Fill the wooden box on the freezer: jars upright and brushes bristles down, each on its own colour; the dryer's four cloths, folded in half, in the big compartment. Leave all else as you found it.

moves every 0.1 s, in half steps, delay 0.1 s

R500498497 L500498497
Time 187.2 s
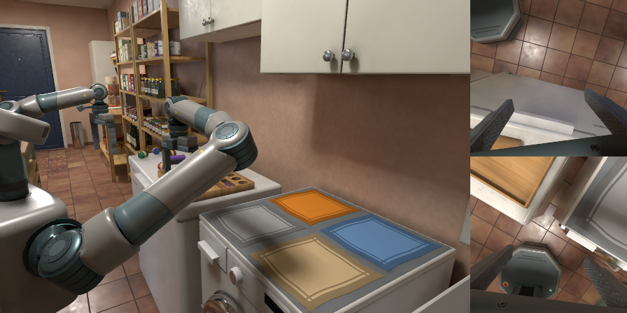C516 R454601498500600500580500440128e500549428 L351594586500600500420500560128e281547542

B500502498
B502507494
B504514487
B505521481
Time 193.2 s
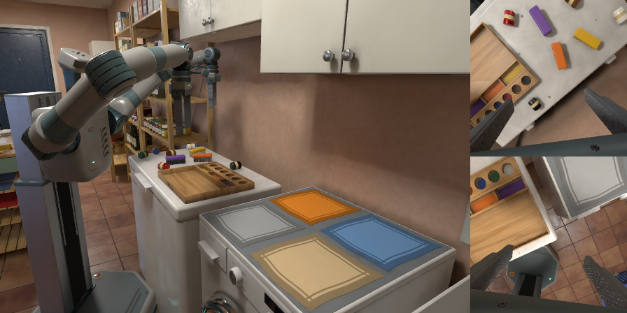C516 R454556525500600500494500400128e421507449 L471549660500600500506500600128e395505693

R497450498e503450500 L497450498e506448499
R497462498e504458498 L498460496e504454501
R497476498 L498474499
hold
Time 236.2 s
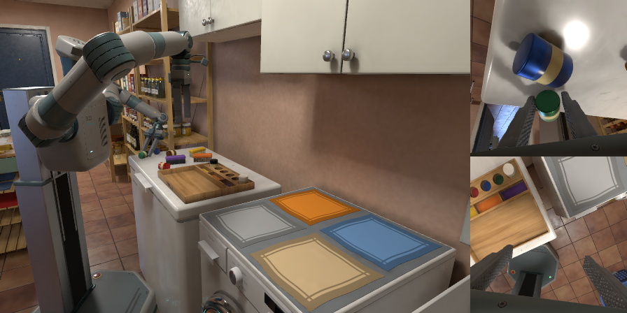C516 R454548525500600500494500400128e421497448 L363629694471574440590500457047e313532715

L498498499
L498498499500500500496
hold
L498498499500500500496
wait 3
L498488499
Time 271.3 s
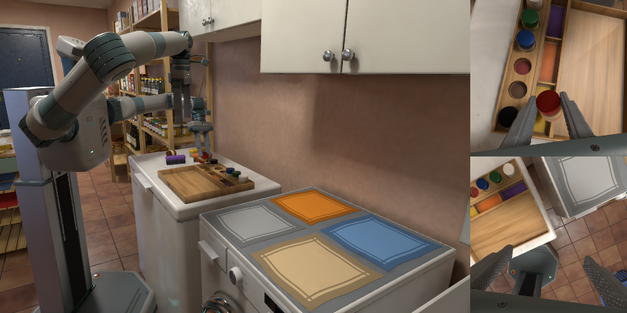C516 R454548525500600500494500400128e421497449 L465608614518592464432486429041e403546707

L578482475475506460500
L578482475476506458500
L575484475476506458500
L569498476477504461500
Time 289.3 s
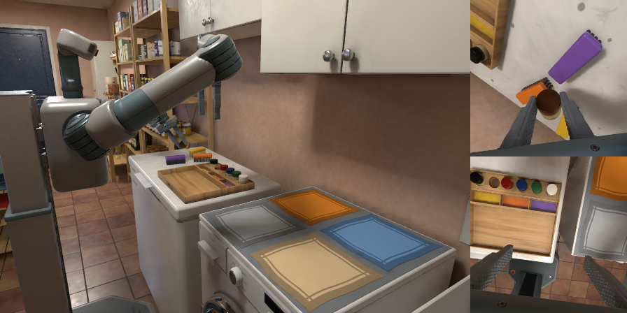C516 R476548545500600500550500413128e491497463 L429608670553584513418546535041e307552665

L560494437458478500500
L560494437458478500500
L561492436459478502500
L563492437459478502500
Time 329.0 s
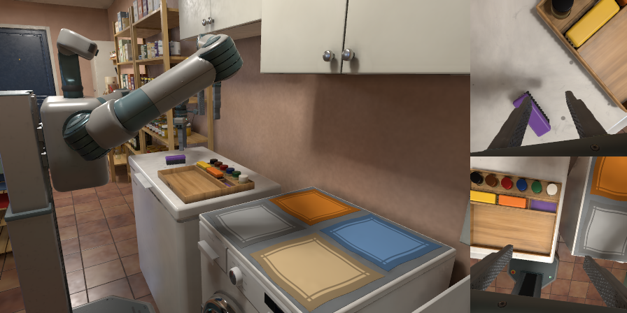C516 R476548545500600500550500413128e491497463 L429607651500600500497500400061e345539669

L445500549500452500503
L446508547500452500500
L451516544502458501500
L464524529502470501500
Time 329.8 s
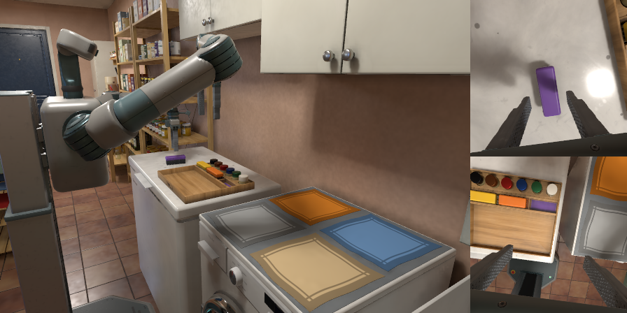C516 R476548545500600500550500413128e490497463 L416612663500600500536500407064e331543669

hold
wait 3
L501498496
hold
hold
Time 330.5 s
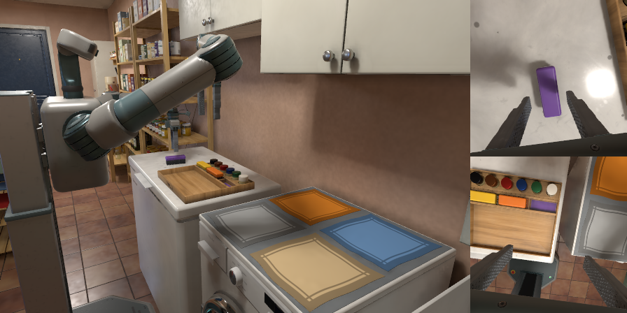C516 R476548545500600500550500413128e491497463 L416612663500600500536500407064e331543669

hold
L500504497
L500512497500500500497
L500526497
L500538497500500500496
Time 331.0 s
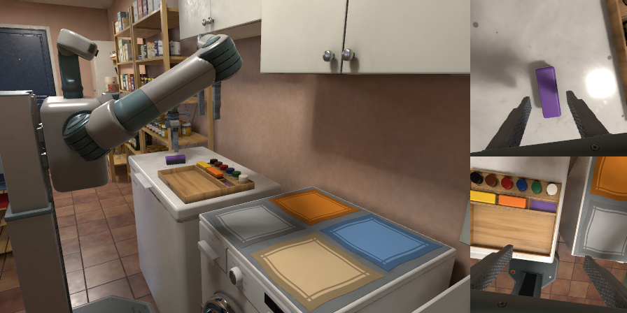C516 R476548545500600500550500413128e491497463 L416613663500600500536500407063e331544669

L500548497
L501550496e512512501
L501542496
L500530497
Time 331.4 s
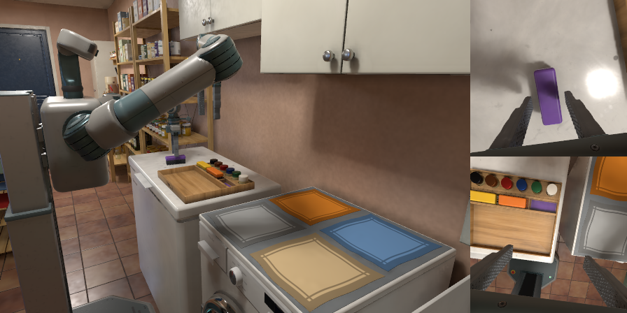C516 R476548545500600500550500413128e491497463 L416620663500600500536500407059e332546669

L500516497
hold
hold
hold
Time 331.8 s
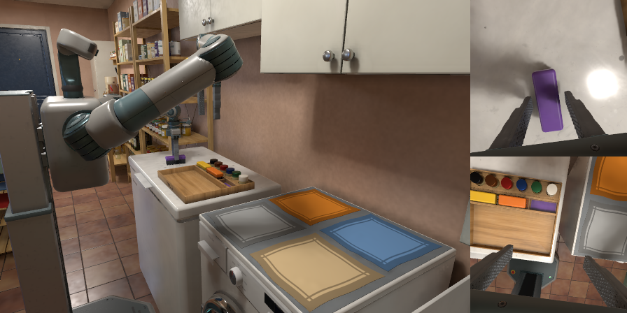C516 R476548545500600500550500413128e491496463 L416624663500600500536500407059e332547669

L500498497500500500497
hold
L500498497500500500497
hold
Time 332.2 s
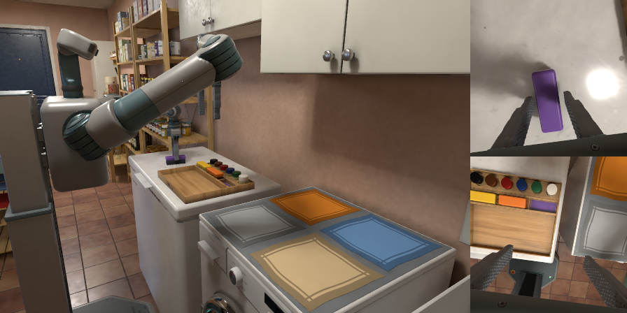C516 R476548545500600500550500413128e491496463 L416624663500600500536500407052e332547669

L500496497500500500497
hold
L498496499500500500497
hold
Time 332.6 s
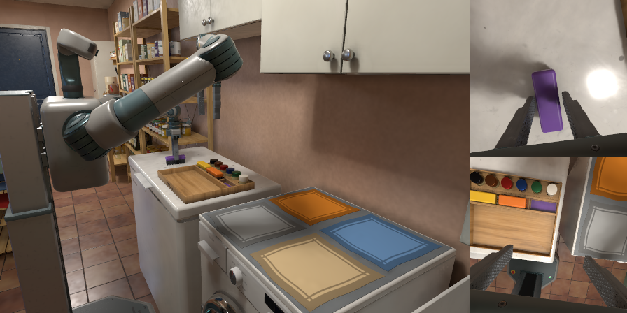C516 R476548545500600500550500413128e491496463 L416624663500600500536500407046e332547669

L498498499500500500497
hold
L500498497502500501497
hold
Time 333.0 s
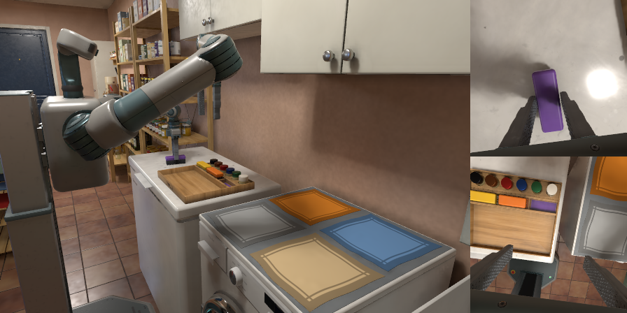C516 R476548545500600500550500413128e491496463 L416624663500600499536500407040e332547669

L500498497501500498497
hold
L500498497501500498497
L500498497500500500497
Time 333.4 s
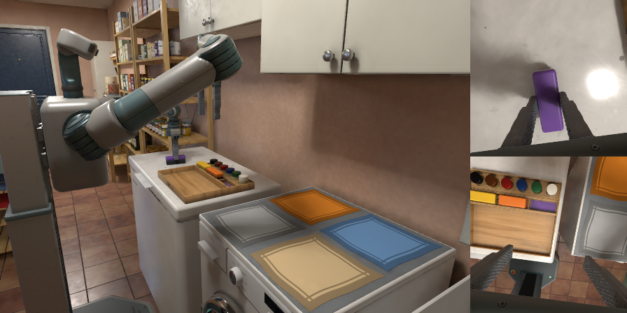C516 R476548545500600500550500413128e491496463 L416624663500600500536500407040e332547669

L500498497500500500497
L500498497500500500497
L500498497500500500497
L500498497500500500497
L500498497500500500497
L500496497501500498497
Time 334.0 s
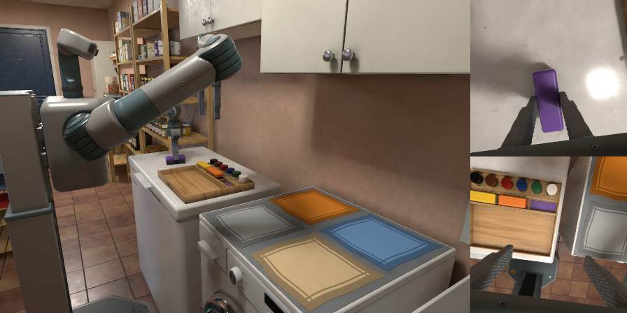C516 R476548545500600500550500413128e491496463 L416624663500600500536500407039e332547669

L500486497501500498497
L500474497500500500497
L500448497500500500497
L500424497500500500497
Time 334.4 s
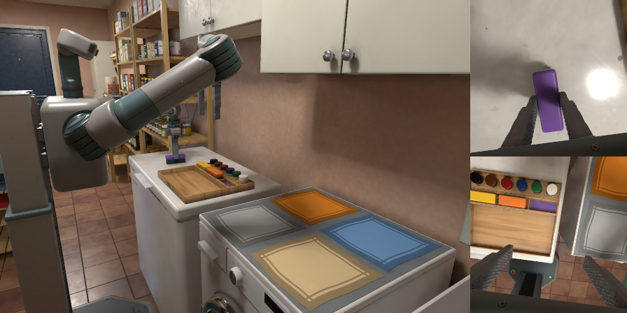C516 R476548545500600500550500413128e491496463 L416622663500600500536500407039e332546669

L500406497500500500497
L498402496500500500497
L498418496500500500497
L498440496500500500497
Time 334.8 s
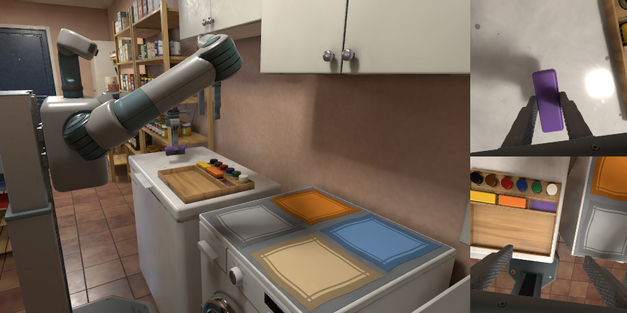C516 R476548545500600500550500413128e491496463 L416609663500600500536500407039e331543669

L498464499500500500497
L498482499502500501497e506486499
L500492497502500501497
L500496497500500500497
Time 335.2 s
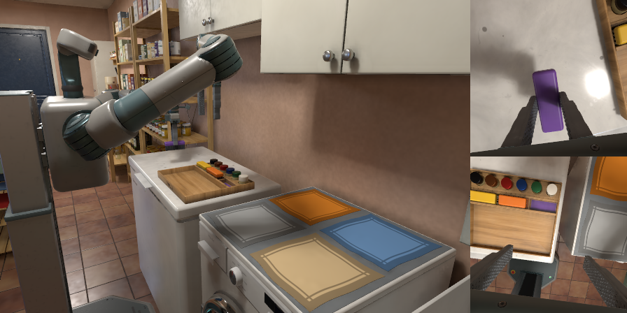C516 R476548545500600500550500413128e491496463 L416603663500600500536500407039e331540669

L500496497500500500497
L500496497500500500497
L500498497500500500497
L500498497500500500497 B496494502
L500498497500500500497 B490484504
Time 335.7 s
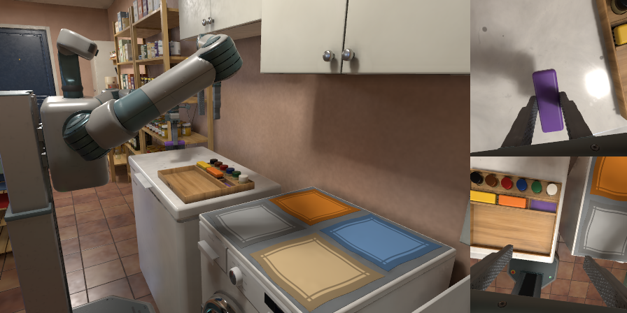C516 R476548545500600500550500413128e491497463 L416603663500600500536500407039e331539669

L497494493500500500497 B483473507
L499488487503500500497 B477463509
L500492490503500500497 B472454511
L499496494503500500497 B470448512
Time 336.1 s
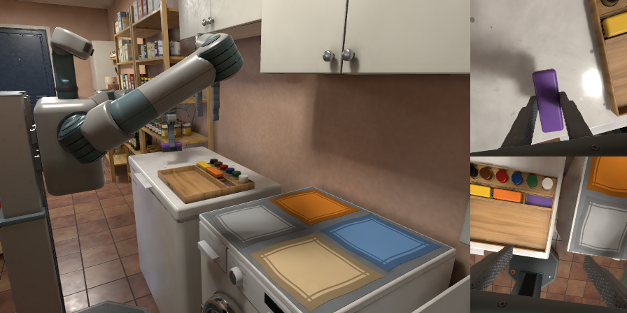C516 R474548536500600499552499414128e491497452 L413603652500600499538500407039e328539656

L500498497500500500497 B468446513
L500500500500500500497 B468447513
L499500502500500500497 B470450513
L497498500500500500497 B473455511
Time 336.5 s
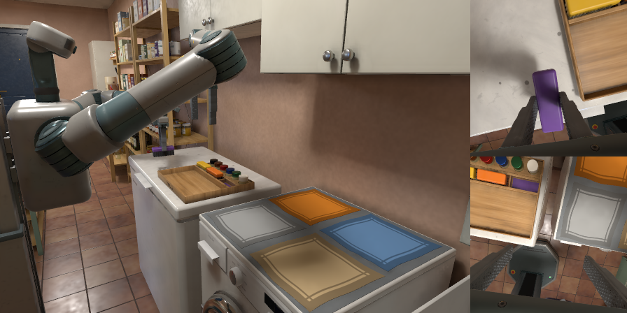C516 R473548513500600500555500416128e492497432 L407603626500600500541500409039e322539628

L499500502500500500497 B477462509
L500500500500500500497 B483472507
L499500502500500500497 B490483505
L499500504498500499497 B496493502
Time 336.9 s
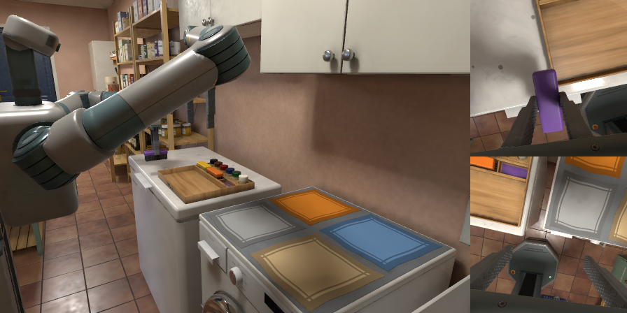C516 R472548496500600500557500418128e494497416 L403603608500600501544501410039e318540607

L496502505497500500497
L498500503498500499497
L497496498500500500497
L497494493500500500497
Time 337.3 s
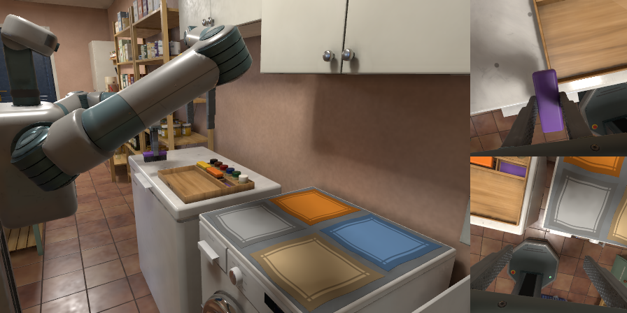C516 R472548496500600500558500418128e495497415 L403604608500600500544500410039e318540605

L499494492502500501497
L501496496500500500497
L501498498500500500497
L500498500500500500497
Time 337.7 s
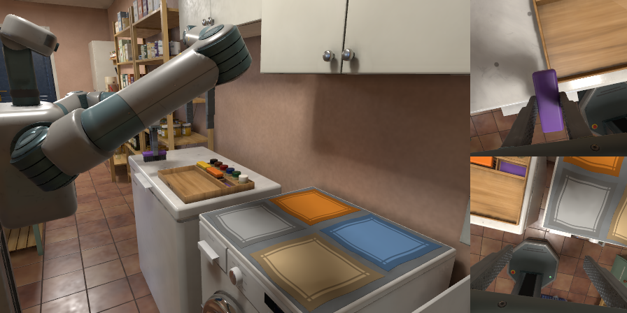C516 R472548495500600500558500418128e494496415 L402603607500600500544500410039e317540605

L500498497500500500497
L498496496500500500497
L498496496500500500497
L500496497500500500497
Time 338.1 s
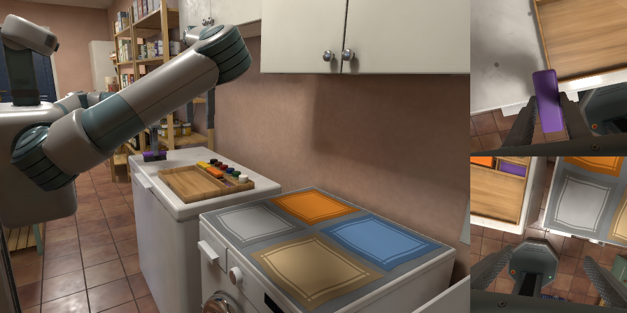C516 R472548495500600500558500418128e494497415 L403603607500600500544500410039e317540605

L500498497500500500497
L506498495500496500497
L515498489500492500497
L534496480500482500500
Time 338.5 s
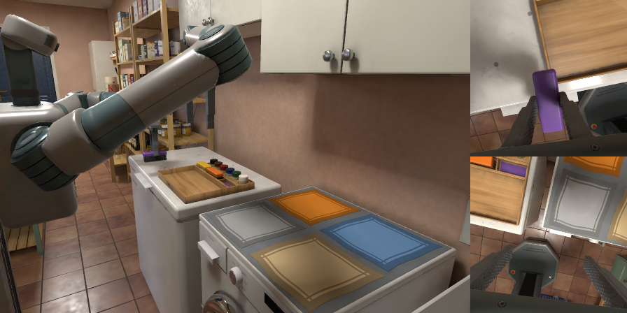C516 R472548495500600500558500418128e494497415 L403603607500600499545499411039e318540605

L558496471500470500500
L577498462500460500500
L589498456502454501500
L592498455503452500500
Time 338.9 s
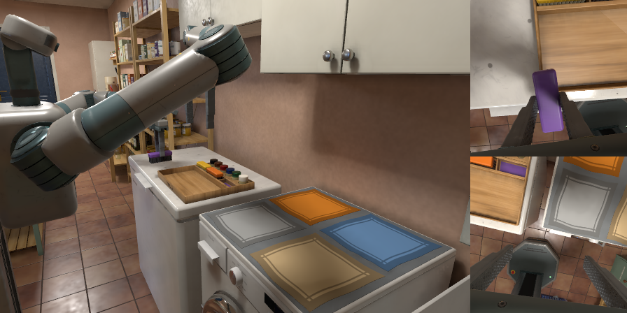C516 R472548495500600500558500418128e494497415 L412603603500600499559500419039e325539606

L593498454501452498500
L593498454501452498500e596488493
L593498454501452498500e600482488
L593498454500452500500
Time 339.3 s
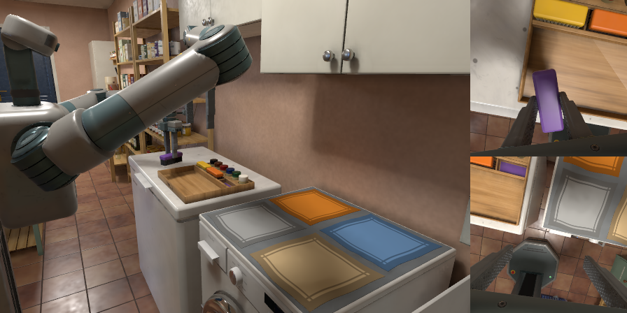C516 R472548495500600500558500418128e494496415 L427603596500600500578500438039e340537606

L592498455500452500500
L592500455500452500500
L592500455501452498500
L592498455501452498500
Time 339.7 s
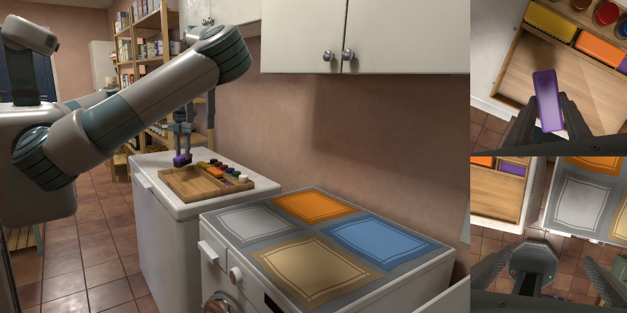C516 R472548495500600500558500418128e494496415 L442604589499600499592500461039e356534603

L592498455501452498500
L590498454501452498500
L590498454501452498500
L592498455501452498500
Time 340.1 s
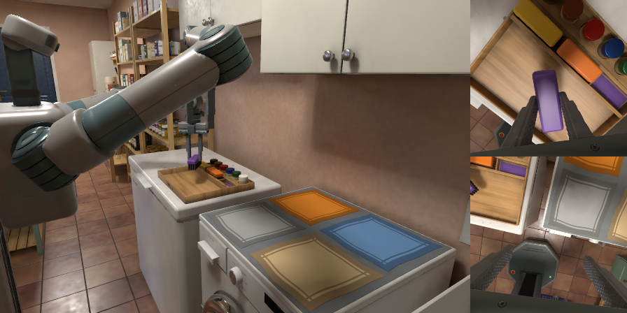C516 R472548495500600500558500418128e494496415 L457604582500600500599500487039e371534599

L592498455501452498500
L592500455500452500500
L592500455500452500500
L592498455501452498500
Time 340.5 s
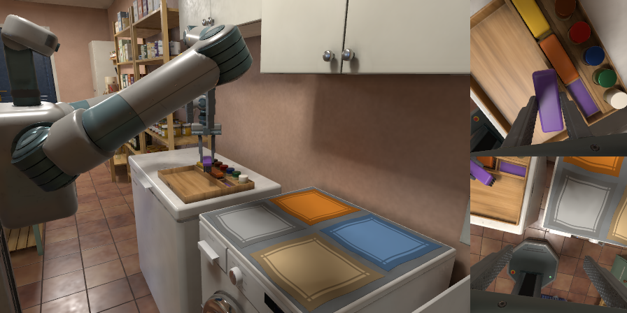C516 R472548495500600500558500418128e494496415 L472604576499600500599501514039e386533592

L592498455501452498500
L588506457501452498500
L581518460501456498500
L562534469501466498500
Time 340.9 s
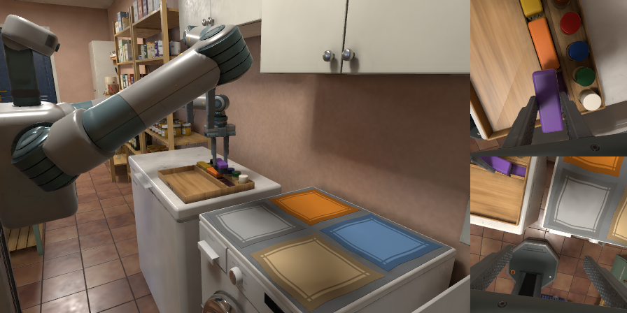C516 R472548495500600500558500418128e494496415 L486605569499600500592501539039e400534582

L537548480
L517550490501490498500
L504540498501496498497
L498526499500498500497
